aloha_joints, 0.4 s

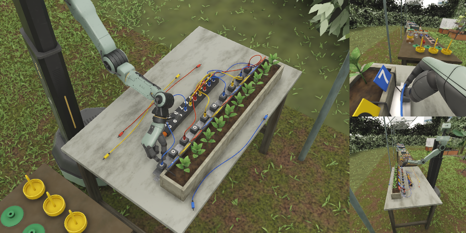R joints 81 42 54 -41 -75 109, 73 -773 888, 4 -50 -87, -100 -8 0, 0, tips 19 45 148, 22 66 149, 8 52 88, -13 49 78. Torso joints 642. Base. Camera -380 -1541 2270, 36 52 -77, 83 -56 0
[1.405, 0.728, 0.950, -0.719, -1.302, 1.901, 0.00, 0.019, 0.045, 0.148, 0.022, 0.066, 0.149, 0.008, 0.052, 0.088, -0.013, 0.049, 0.078, 0.642, 0.000, 0.000, 0.000]

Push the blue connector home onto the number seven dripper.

[1.405, 0.729, 0.912, -0.726, -1.276, 1.926, 0.00, 0.021, 0.059, 0.144, 0.024, 0.052, 0.144, 0.008, 0.052, 0.082, -0.013, 0.049, 0.072, 0.642, 0.000, 0.000, 0.000]
